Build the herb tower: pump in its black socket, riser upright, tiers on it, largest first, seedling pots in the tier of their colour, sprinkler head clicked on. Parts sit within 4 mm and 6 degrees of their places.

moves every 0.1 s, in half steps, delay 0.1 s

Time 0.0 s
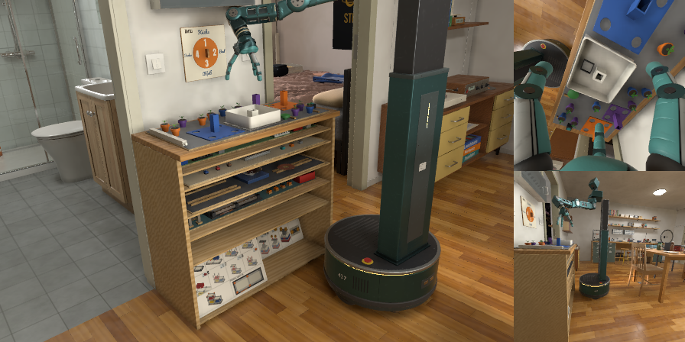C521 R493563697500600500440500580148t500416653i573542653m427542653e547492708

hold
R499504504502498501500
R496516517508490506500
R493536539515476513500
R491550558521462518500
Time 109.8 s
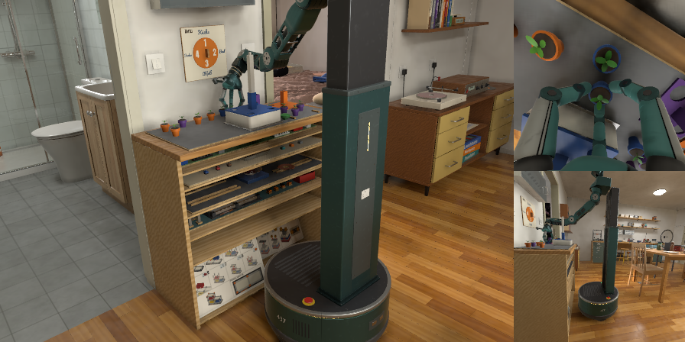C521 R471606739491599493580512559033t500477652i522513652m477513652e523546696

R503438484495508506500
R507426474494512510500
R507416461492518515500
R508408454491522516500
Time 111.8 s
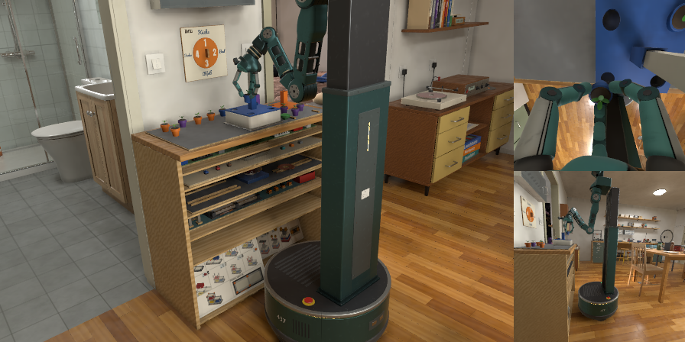C521 R494583685488599498598512518033t500478652i522513652m477513652e548572650

R500524500i489495496m512494495
Ri489495496m512494495
R500500500t500507497i489495496m512494495
Ri489495496m512494495
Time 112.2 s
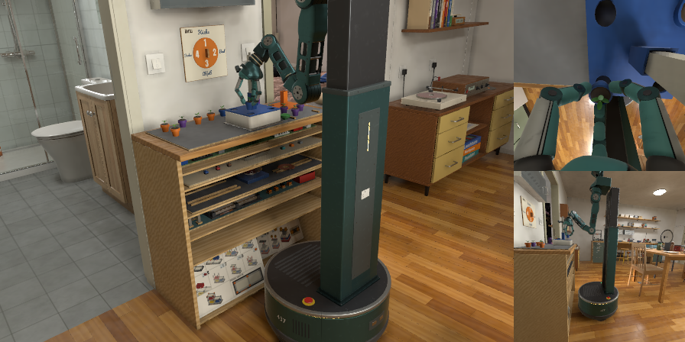C521 R494587685488599498598512518033t500478652i522513652m477513652e550573648

Ri489495496m512495495
Ri489495495m512495495
Ri489495495m512495495
Ri489495495m512495495
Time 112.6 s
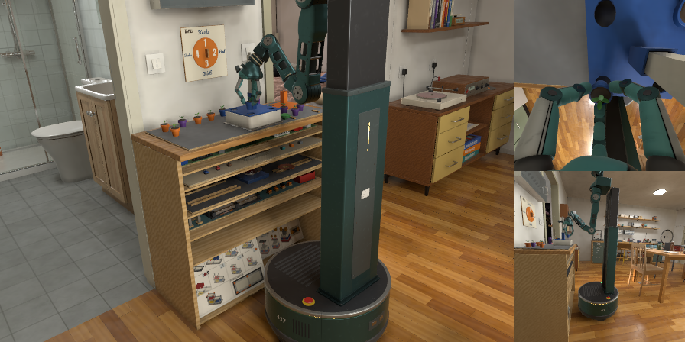C521 R494587685488599498598512518033t500478652i522513652m477513652e549573648

R500502500i489496496m512495495
R500512500501500493500i489496496m512495495
R500522500501500487500i489496496m512495495
R498528499501500487500i489496496m512495495
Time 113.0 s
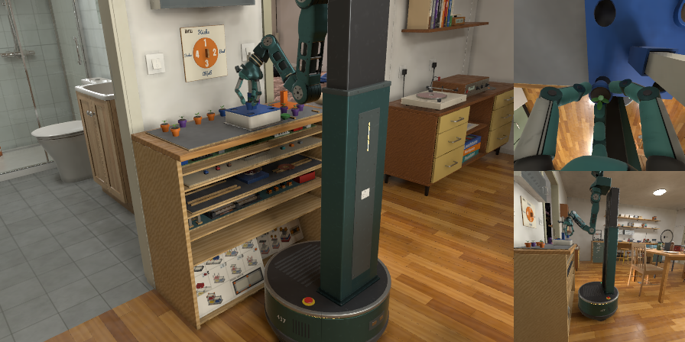C521 R494589685491600498598509518033t500478652i522513652m477513652e549573648

R500530500501500490500i489496496m512495495
R500526500i489496496m512495495
R500520500i489496496m512495495
R500516500i489496496m512495495
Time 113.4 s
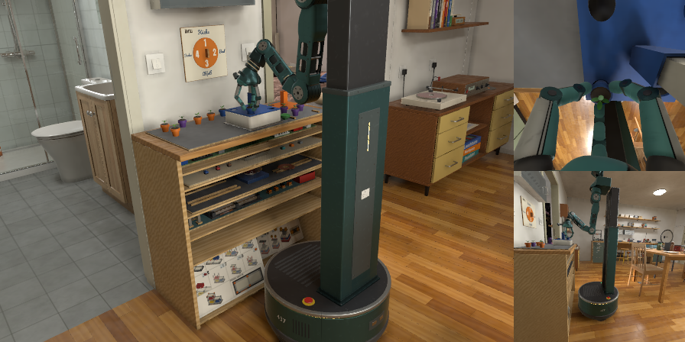C521 R494594685497600498598503518033t500478652i522513652m477513652e549573647

R500512500i489496496m512495495
Ri489496496m512495495
Ri489496496m512495495
Ri489496496m512495495
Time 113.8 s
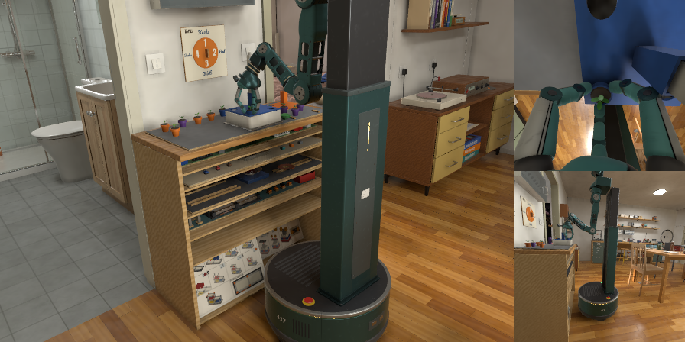C521 R494597685497600498598503518033t500478652i522513652m477513652e550573646

Ri489496496m512495495
Rt500505498i491497497m509496497
Rt500502499i497499499m503499499
Rt500499500i501500500m499500500
Rt500499500i501501500
Rt500498500i502501500m499501500
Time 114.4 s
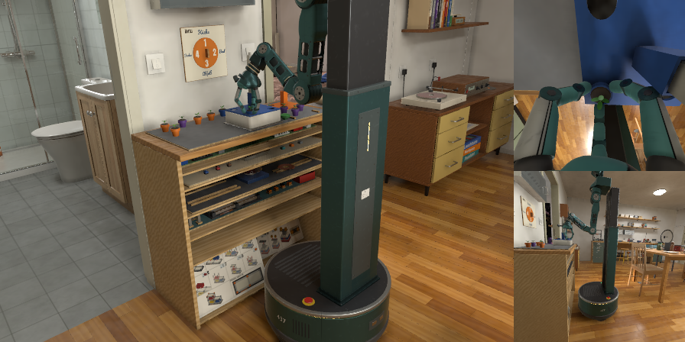C521 R494597685497600498598503518036t500476652i524514652m476514652e550573646

Rt500498500i502501500m498501500
Rt500493500i504502500m495503500
Rt500493500m496502500
Rm498501500
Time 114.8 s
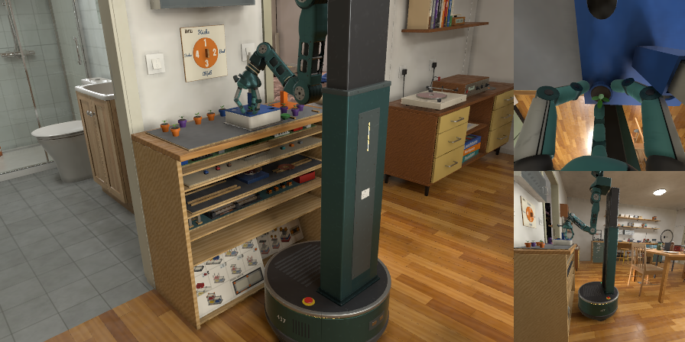C521 R494597685497600498598503518043t500472652i526515652m473516652e550573646

hold
hold
hold
R500484500t500494500i505503500m495503500
R500470500t500490500i509505500m492505500
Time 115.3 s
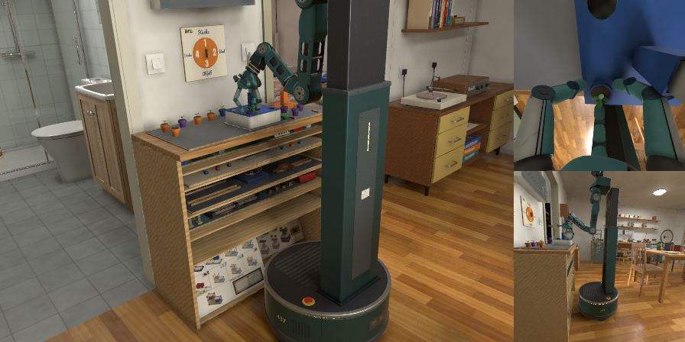C521 R494596685497600498598503518050t500467652i529517652m471517652e550573647

R500460500t500491500
R498460499503496500500
R494462495513486498500
R489470488524474494500
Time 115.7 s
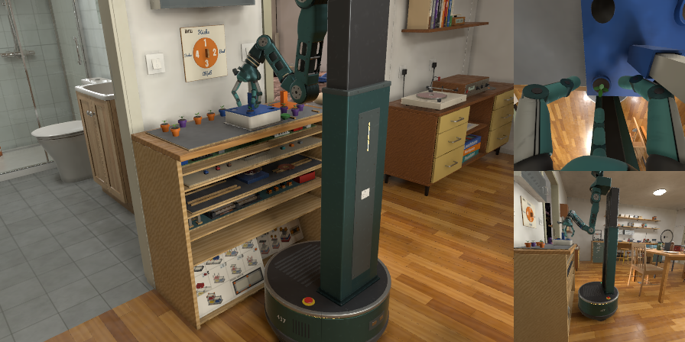C521 R494588685497600502597502522067t500458652i536521652m464521653e547572650

R483480485534462492500
R481490488542454492500
R480494493545450491500
R477498499543450490500
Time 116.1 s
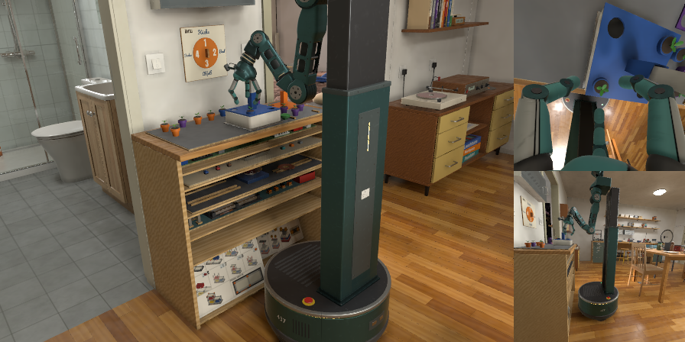C521 R490585683498596529586487549068t500458652i537521652m464521653e546572648

R473498506542450489500
R473500513542448489500
R469500520540448487500
R468500528539450486500
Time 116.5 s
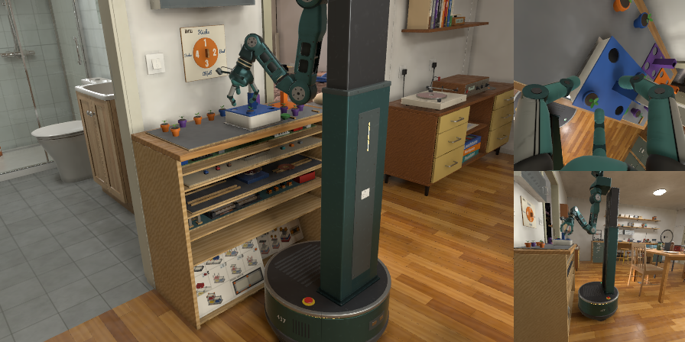C521 R484584687490583554562462569068t500458652i537521652m464521653e546572646

R465500533539450483500
R464500535537450482500
R463502539536450481500
R463502542534450479500
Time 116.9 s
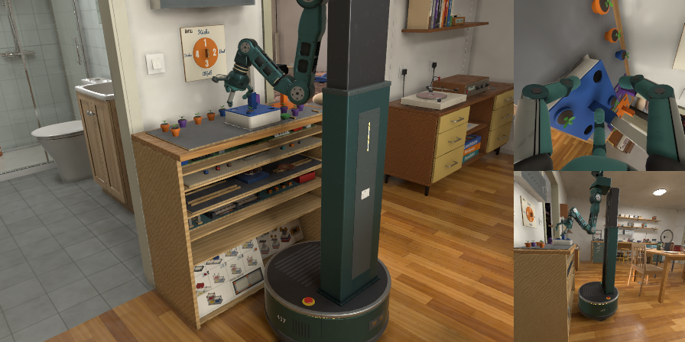C521 R476584694478569569530437572068t500458652i537521652m463521653e544572646

R465502543532450475500
R466502545531452474500
R469502545529452473500
R473500543529452473500
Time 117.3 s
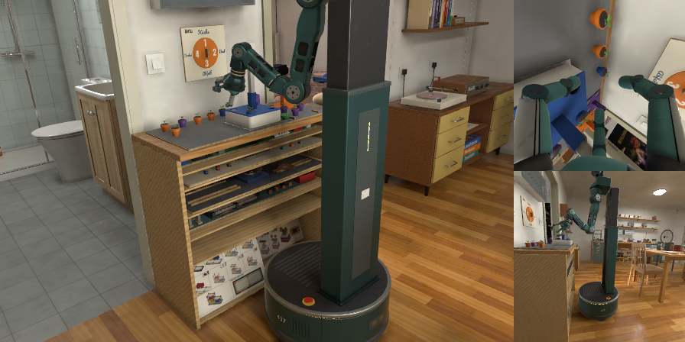C521 R469584704464558573493420560068t500458652i537521652m463521653e539571648

R474500541526452470500
R477502541525452469500
R477504541522454466500
R478506540522454463500
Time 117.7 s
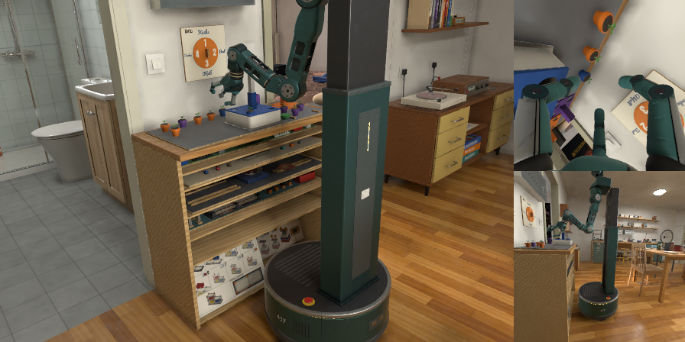C521 R464584712452555569458417537068t500458652i537521652m463521653e535570652

R481506539519454461500
R485506538516454458500
R485506538513456455500
R487508536511458454500
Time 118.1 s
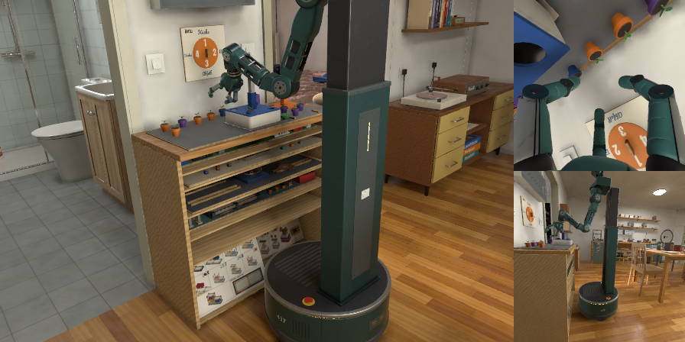C521 R460586720448562559428431508068t500458652i537521652m463521653e528567657

R487508536510458453500
R488506535508458451500
R488504532504458450500
R488502532501458450500
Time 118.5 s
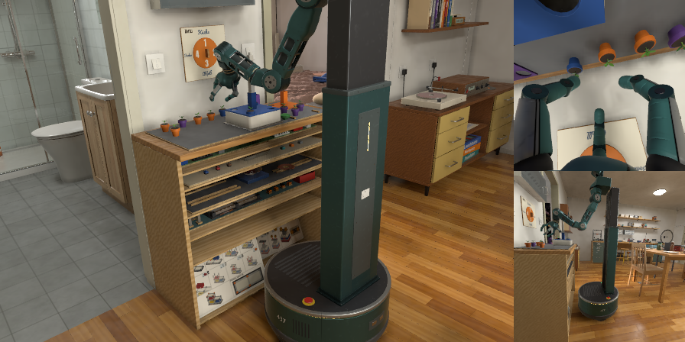C521 R458588727456576548410460481068t500458652i537521652m463521653e519562664

R491500532501456450500
R494498532498456451500
R495496530497454452500
R496496531497452452500
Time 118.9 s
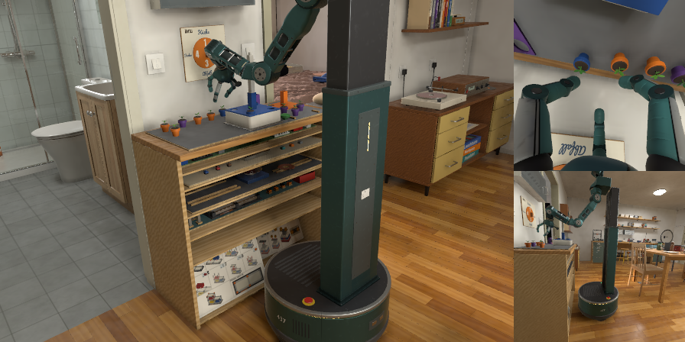C521 R457588733472589535413491452068t500458652i537521652m463521653e510555670

R501498533494452452500
R502498534493452454500
R504500535493452457500
R505504534493452457500
